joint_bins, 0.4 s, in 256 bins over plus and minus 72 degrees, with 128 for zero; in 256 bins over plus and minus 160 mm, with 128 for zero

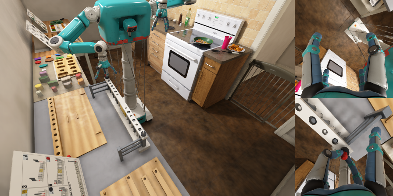R joints 23 64 -37 129 -119 93 57, 327 -320 171, 5 -1 -100, -100 -1 -5, 10, tips 0 -11 122, 83 0 119, 0 12 122, -75 0 122. L joints 97 57 -63 122 -67 96 -2, 329 151 446, 0 0 -100, 0 -100 0, 126, tips 0 73 123, 73 0 123, 0 -73 123, -73 0 123. Torso joints 665. Base. Camera 1219 -519 764, -61 39 -69, 52 85 3

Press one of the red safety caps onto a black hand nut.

128 128 127 127 127 127 128 0 128 134 124 128 128 128 128 120 122 127 128 127 128 128 128 128 128 128 128 255 128 128 128 128 128 128 128 128 128 128 128 128 128 128 128 128
